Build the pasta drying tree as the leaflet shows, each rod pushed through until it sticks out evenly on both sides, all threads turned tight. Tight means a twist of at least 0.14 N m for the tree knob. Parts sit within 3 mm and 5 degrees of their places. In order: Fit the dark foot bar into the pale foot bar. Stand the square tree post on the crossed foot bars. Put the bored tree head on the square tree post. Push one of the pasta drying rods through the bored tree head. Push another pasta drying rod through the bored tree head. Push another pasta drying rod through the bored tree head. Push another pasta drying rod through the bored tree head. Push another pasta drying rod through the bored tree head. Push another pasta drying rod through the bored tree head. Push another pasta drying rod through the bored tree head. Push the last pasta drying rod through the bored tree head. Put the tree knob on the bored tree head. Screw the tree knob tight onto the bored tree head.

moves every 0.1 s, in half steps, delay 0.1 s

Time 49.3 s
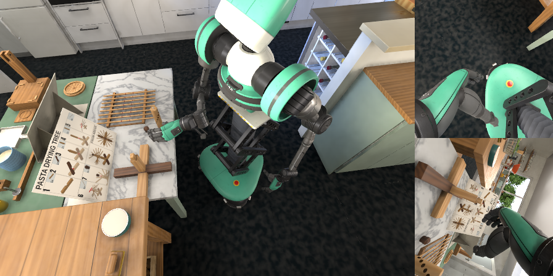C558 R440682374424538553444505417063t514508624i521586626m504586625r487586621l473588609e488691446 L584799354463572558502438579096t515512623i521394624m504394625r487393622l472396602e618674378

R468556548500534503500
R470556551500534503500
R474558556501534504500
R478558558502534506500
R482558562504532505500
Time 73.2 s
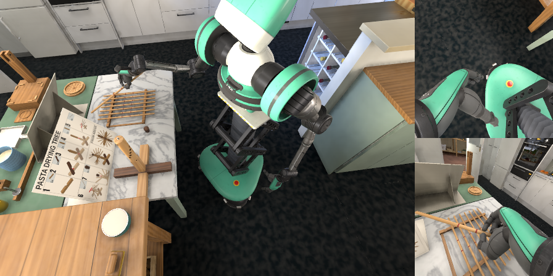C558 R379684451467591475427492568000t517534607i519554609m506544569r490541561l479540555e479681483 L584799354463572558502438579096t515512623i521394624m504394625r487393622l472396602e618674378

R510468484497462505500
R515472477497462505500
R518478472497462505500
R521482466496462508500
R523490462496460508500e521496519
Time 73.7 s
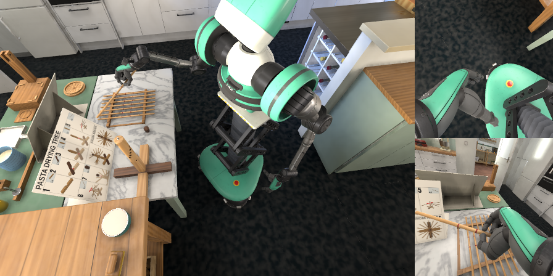C558 R383677444473589463409489540000t517534607i519554609m506544569r490541561l479540555e482680488 L584799354463572558502438579096t515512623i521394624m504394625r487393622l472396602e618674378

R528496455495460510500e525496518
R532504452495462510500
R538516449492464509500
R543528445492462509500
R542534441492464509500
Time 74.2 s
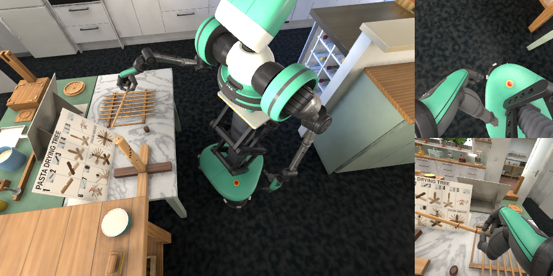C558 R391678432481585451402482508000t517534607i519554609m506544569r490541561l479540555e489680492 L584799354463572558502438579096t515512623i521394624m504394625r487393622l472396602e618673378

R539538441494468508500
R532540442494476505500
R523542444495486504500
R514536454497494503500
R507524468
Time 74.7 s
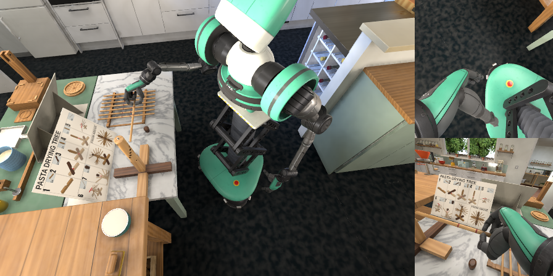C558 R400688416487582444404477488000t517534607i519554609m506544569r490541561l479540555e496682491 L584799354463573558502438579096t515512623i521394624m504394625r487393622l472396602e618673378

R503514482
R501506492
hold
R500500500
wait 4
R500500494497498500500i501496498
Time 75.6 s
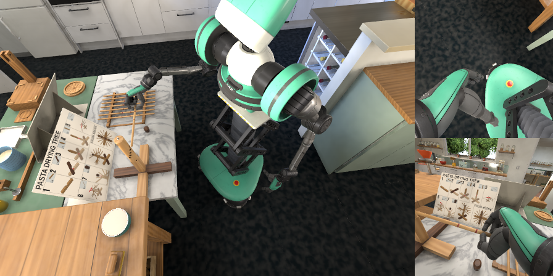C558 R400691413487582444404476488000t517534607i519554609m506544569r490541561l479540555e497683488 L584799354463572558502438579096t515512623i521394624m504394625r487393622l472396602e618673378

R500500487496498498500
R500500487496498498500
R499500490
hold
R500498497498500501500
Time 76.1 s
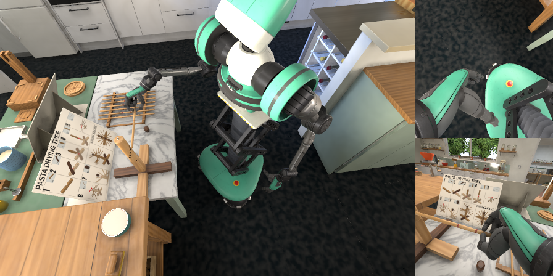C558 R400691410489580442404477487000t518534607i519554609m506544569r490541561l479540555e496684488 L584799354463572558502438579096t515512623i521394624m504394625r487393622l472396602e618673378

hold
R500500500
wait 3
R500498494
R502498487500502500500
R503500485
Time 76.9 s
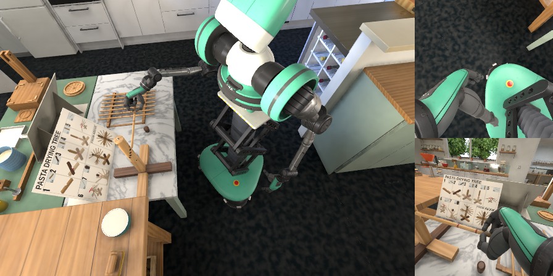C558 R400691410488580441404476487000t518534607i519554609m506544569r490541561l479540555e496684487 L584799354463572558502438579096t515512623i521394624m504394625r487393622l472396602e618673378

R503500485
R501500483
R501498483
R501500486
R502500490
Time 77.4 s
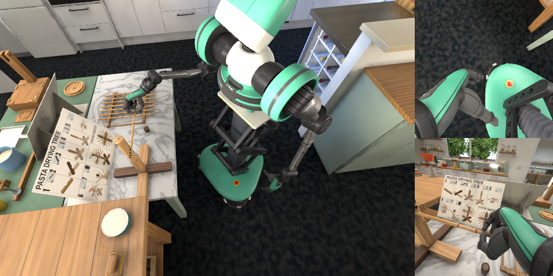C558 R401691406488580441404476488000t518534607i519554609m506544569r490541561l479540555e496685484 L584799354463572558502438579096t515512623i521394624m504394625r487393622l472396602e618673378

hold
hold
hold
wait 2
R501496486502502499500
R504494471503502500500
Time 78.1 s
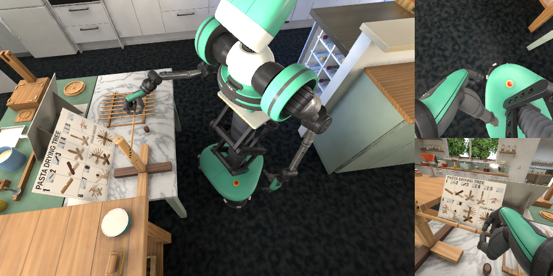C558 R401691404488580441404476488000t518534607i519554609m506544569r490541561l479540555e495686483 L584799354463572558502438579096t515512623i521394624m504394625r487393622l472396602e618673378

R507494455506502500500
R507496447507502502500
R508498441507502502500
R510498437506502500500
R511498433
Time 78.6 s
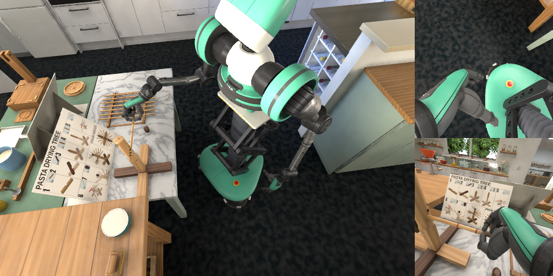C558 R402690392486583446404476488000t517534607i519554609m506544569r490541561l479540555e492689474 L584799354463572558502438579096t515512623i521394624m504394625r487393622l472396602e618673378

R512498430503500500500
R512500430
R510498431
R509500445
R506500464e484498484
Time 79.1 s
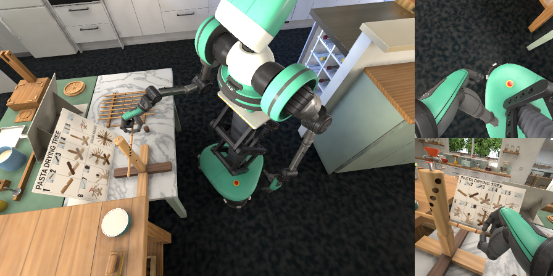C558 R405690374486584447404476488000t517534607i519554609m506544569r490541561l479540555e488691460 L584799354463572558502438579096t515512623i521394624m504394625r487393622l472396602e618673378

R503502482e484498500
R500502494e493498504
hold
hold
hold
hold
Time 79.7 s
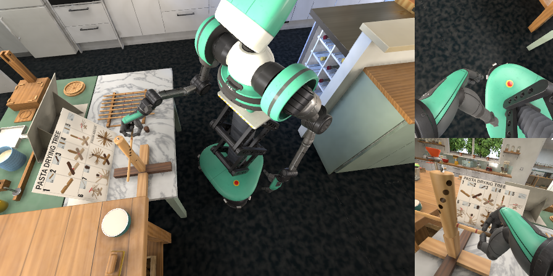C558 R405690370486584447404476488000t517534607i519554609m506544569r490541561l479540555e486690458 L584799354463572558502438579096t515512623i521394624m504394625r487393622l472396602e618673378

R502500487
R504500473
R506498464e483496483
R508498459e473492489
R505500462e478494487
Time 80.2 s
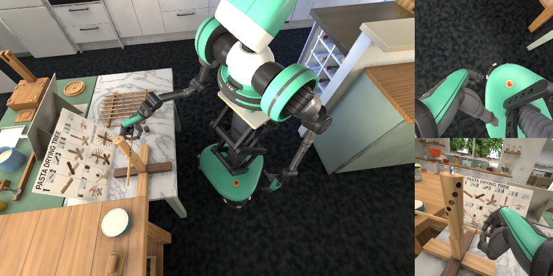C558 R406690365486584447404476488000t517534607i519554609m506544569r490541561l479540555e485690456 L584799354463572558502438579096t515512623i521394624m504394625r487393622l472396602e618674378

R504500468e490498479
R505500475e497500481
R503498482
R502500490
hold
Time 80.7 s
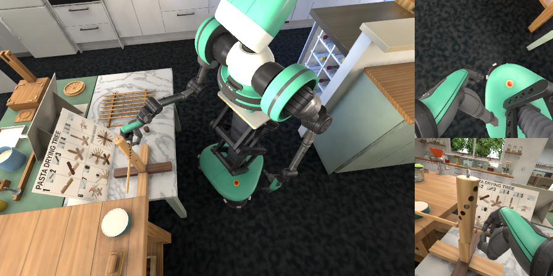C558 R407691358486584447404476488000t517534607i519554609m506544569r490541561l479540555e482689452 L584799354463572558502438579096t515512623i521394624m504394625r487393622l472396602e618674378

R500502500
hold
hold
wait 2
Rt500502500i500498499
Rt499500500i500499500
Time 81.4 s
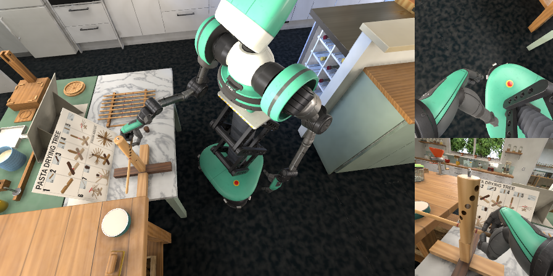C558 R407691358486584447404476488000t517534607i519554609m506544569r490541561l479540555e482689451 L584799354463572558502438579096t515512623i521394624m504394625r487393622l472396602e618674378

Rt500499500i500501500
Rt500498500i500502500
Rt501497501i500503500
Rt500495500i499507500m500500501r500500501l500500501
Rt500494499i499510499m500500502r500500502l500499502
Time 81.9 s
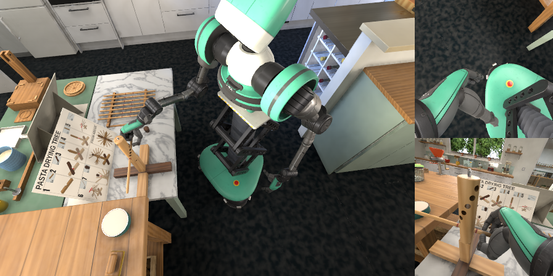C558 R407691358486584447404476488003t518531608i519556609m506544569r490541561l479540555e482689451 L584799354463572558502438579096t515512623i521394624m504394625r487393622l472396602e618674378

Rt500497499m500500504r500499503l500498503
Rt500500499m500500504r500499503
Rm500500503r500500502l500500502
Rm500500502r500500502
Rl501500501
Rl501500501
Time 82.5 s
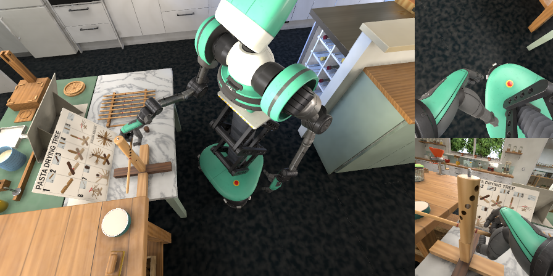C558 R407691358486584447404476488011t518529606i518565608m506544574r490540566l479539559e482689451 L584799354463572558502438579096t515512623i521394624m504394625r487393622l472396602e618674378

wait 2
R503480513t500499500
R506460526500502500500
R504448539500506500500
R499446545500512500500
R491444555500522500500
